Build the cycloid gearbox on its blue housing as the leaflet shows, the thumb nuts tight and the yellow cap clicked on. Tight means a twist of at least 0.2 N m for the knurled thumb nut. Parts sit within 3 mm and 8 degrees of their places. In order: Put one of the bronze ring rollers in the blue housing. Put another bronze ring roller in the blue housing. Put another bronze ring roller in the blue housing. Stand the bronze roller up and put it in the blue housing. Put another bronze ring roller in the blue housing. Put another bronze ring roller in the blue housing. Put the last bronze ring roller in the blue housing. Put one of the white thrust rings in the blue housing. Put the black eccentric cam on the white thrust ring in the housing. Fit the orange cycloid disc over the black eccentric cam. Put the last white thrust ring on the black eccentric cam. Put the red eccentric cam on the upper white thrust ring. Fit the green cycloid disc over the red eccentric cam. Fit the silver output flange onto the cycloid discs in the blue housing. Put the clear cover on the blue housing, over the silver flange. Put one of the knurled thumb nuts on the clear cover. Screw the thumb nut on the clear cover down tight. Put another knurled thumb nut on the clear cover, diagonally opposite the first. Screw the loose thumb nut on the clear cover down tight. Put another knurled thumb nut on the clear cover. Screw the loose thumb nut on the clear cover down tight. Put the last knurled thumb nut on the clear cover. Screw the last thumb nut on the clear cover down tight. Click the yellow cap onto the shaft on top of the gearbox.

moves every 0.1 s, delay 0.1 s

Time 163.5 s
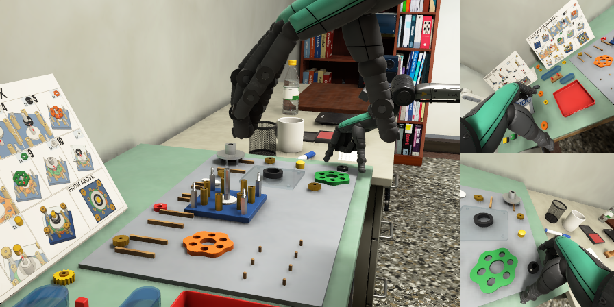C515 R570590556480597485440500580065t515491624i515599626m506543574r490540566l479539560e676541519 L518520358500600500598500479096t515512623i521394624m504394625r487393622l472396602e572522292

Rt500510499
Rt500510494i500491491
Rt500512487i500489484
Rt501512484i501489483
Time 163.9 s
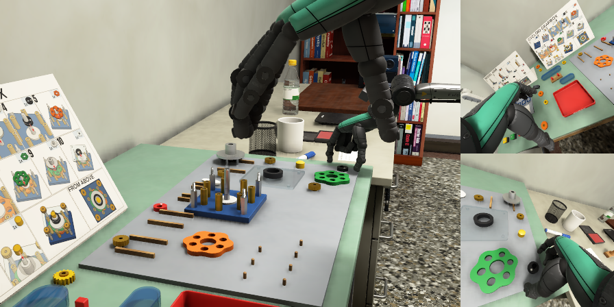C515 R570590556480597485440500580043t515506621i515586622m506543574r490540566l479539560e676541519 L518520358500600500598500479096t515512623i521394624m504394625r487393622l472396602e572522292

Rt501510487i501490489
Rt500502497i500499499
Rt499503500i500498500m500500499r500500499l500500499
Rt500501499i500498500m500500501r499500500l501500500
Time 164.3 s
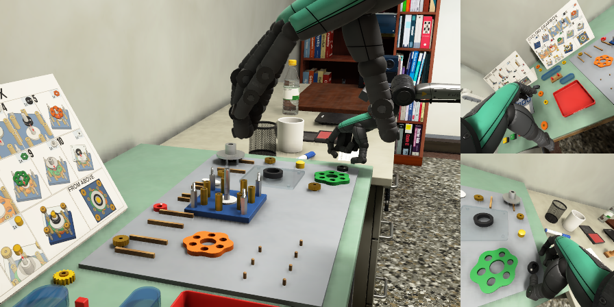C515 R570590556480597485440500580029t516516608i516576609m506543574r490540566l479539560e676541519 L518520358500600500598500479096t515512623i521394624m504394625r487393622l472396602e572522292

Rt500503497i500498498r499500500
Rt501502498i501498499m500500501r500500501
Ri500499499
Rt500503499i500496499m500500499r500500499l500500499
Rt500501500i500499500r500500499l499500500
Rt500501500i500499500
Ri500501500r500500501l500500501
Ri500501500
Rl501500500
R499505499
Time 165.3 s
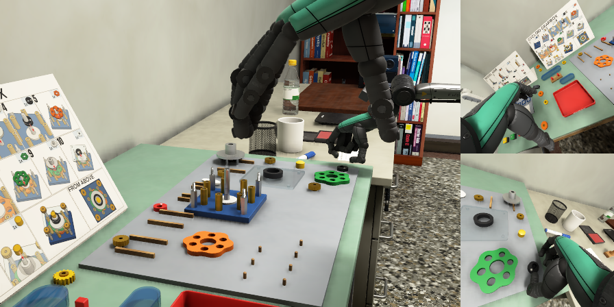C515 R570590556480597485440500580022t516521606i517573607m506543574r490540566l478539560e676541519 L518520358500600500598500479096t515512623i521394624m504394625r487393622l472396602e572522292

R498512498500499500500
R499513499
R500511499
R500506499e500503500
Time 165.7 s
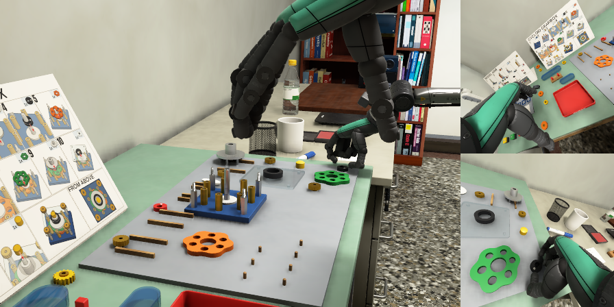C515 R569594555480597485440500580023t516521606i517573607m506543574r490540566l479539560e676541520 L518520359500600500598500479096t515512623i521394624m504394625r487393622l472396602e572522292

hold
hold
hold
R500500500t501505500i501495501
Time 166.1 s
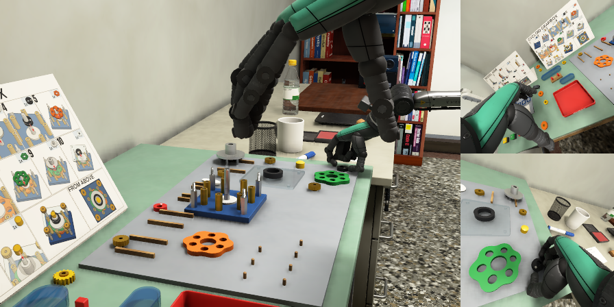C515 R569595555480597485440500580023t516521606i517573607m506543574r490540566l479539560e676542520 L518520358500600500598500479096t515512623i521394624m504394625r487393622l472396602e572522292

hold
hold
Rt500502500i500495500
Rt500501500i500495500
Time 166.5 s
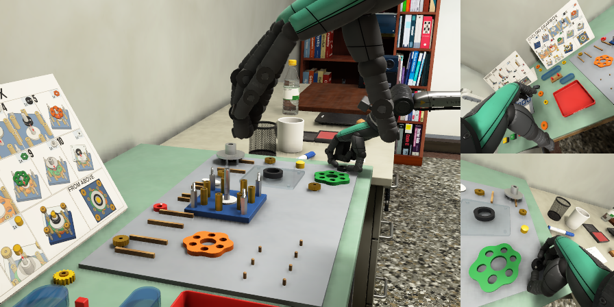C515 R569595555480597485440500580016t517525606i518568608m506543574r490540566l479539560e676542520 L518520358500600500598500479096t515512623i521394624m504394625r487393622l472396602e572522292

Rt500502500i500495500
Rt501503500i501494500
Rt500500499i500498498r500500499
Rt500503498i501496497m500500498r500500498l500500498
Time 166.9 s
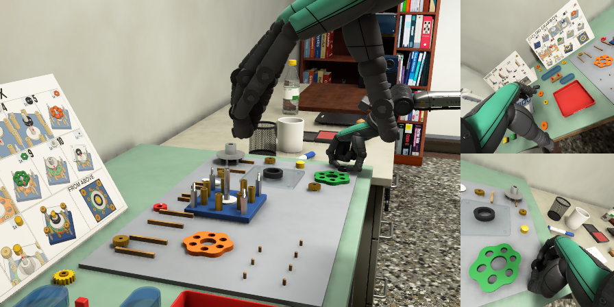C515 R569595555480597485440500580012t517526607i518564609m506543574r490540566l479539560e676542520 L518520358500600500598500479096t515512623i521394624m504394625r487393622l472396602e572522292

Rt500506497i501494496m500500497r500500497
Rt500507497m500500497r500500497l501500497
Rt500503498i501495498m500500497r500500497
Rt500501499i501496499m500500497r500500497l501501497
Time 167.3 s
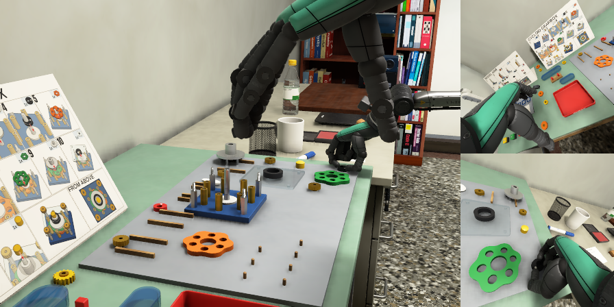C515 R569595555480597485440500580012t518527606i518565608m506543571r490540563l479539557e676542520 L518520358500600500598500479096t515512623i521394624m504394625r487393622l472396602e572522292

Ri501496498m500500497r500500497
Rm500500497r500500497l500500498
Rm500500497r500501497l500500498
hold
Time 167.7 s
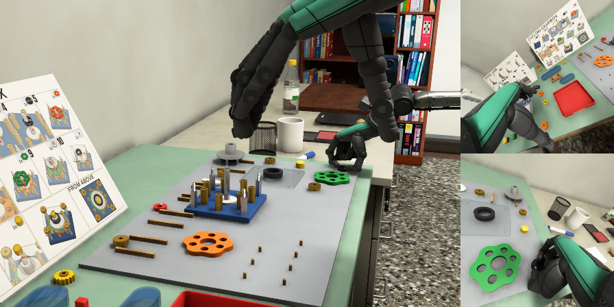C515 R569595555480597485440500580012t518527607i518565608m506543567r490540560l479540554e676542520 L518520358500600500598500479096t515512623i521394624m504394625r487393622l472396602e572522292

R500499500
R500497500m500501499r500501499l500501499
R500496500
R500495500
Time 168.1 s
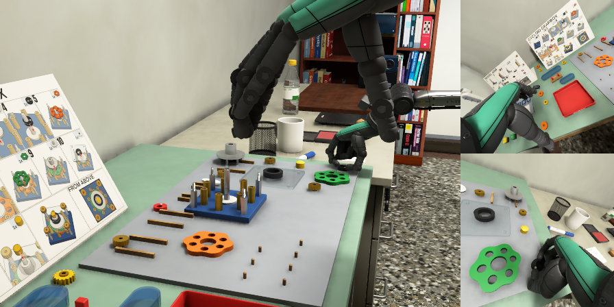C515 R569594555480597485440500580012t518527607i518565608m506544565r490541558l479541553e676542520 L518520358500600500598500479096t515512623i521394624m504394625r487393622l472396602e572522292

R500496500
hold
hold
R499490498
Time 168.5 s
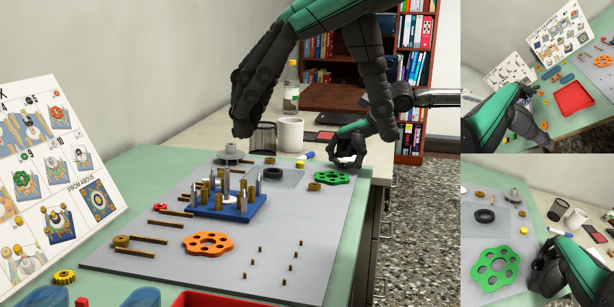C515 R569593555480597485440500580013t518527607i518565608m506544565r490541558l478541552e676541520 L518520358500600500598500479096t515512623i521394624m504394625r487393622l472396602e572522292

R495480495500501500500
R484479486500504500500e489499510
R474483477500507499500e479499516
R466485470500508499500e468494523
